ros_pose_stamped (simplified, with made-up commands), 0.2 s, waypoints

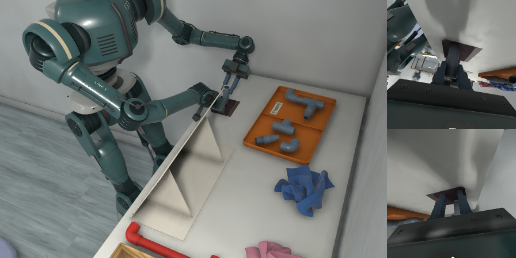R 348 243 797, -4 60 -80, -100 -7 0, 28. L 339 328 838, -2 -76 -65, 100 4 -8, 26. Base. Camera 977 -739 1726, -46 59 -66, 82 57 -7
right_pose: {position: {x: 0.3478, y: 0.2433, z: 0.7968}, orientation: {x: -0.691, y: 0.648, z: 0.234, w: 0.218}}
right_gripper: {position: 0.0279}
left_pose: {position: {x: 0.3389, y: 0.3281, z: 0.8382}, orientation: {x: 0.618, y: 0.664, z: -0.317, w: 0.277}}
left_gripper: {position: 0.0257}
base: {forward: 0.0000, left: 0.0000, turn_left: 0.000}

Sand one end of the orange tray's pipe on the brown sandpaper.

right_pose: {position: {x: 0.3480, y: 0.2414, z: 0.7858}, orientation: {x: -0.693, y: 0.651, z: 0.229, w: 0.209}}
left_pose: {position: {x: 0.3416, y: 0.3196, z: 0.8450}, orientation: {x: 0.633, y: 0.677, z: -0.279, w: 0.252}}
left_gripper: {position: 0.0003}
